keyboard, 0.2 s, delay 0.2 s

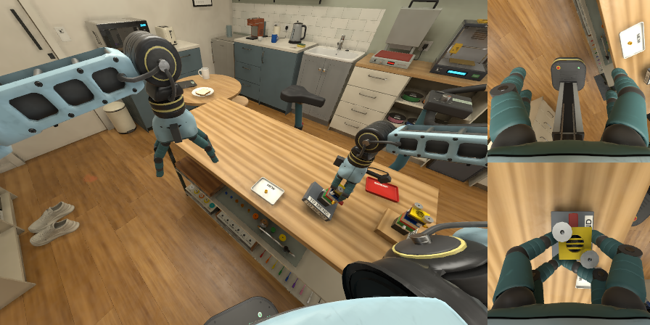R 330 474 339, 0 100 0, -60 0 -80, 35, tips 19 -18 128, 19 33 131, -19 -4 121, -19 -11 130. L -141 294 296, 0 100 0, 94 0 35, 112, tips 19 66 131, 19 -66 131, -19 -66 131, -19 66 131. Base. Camera 606, 0 71 70, 100 0 0

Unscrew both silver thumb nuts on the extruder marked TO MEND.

R> d1 w3 q8 x15 middle 0 -1 -2
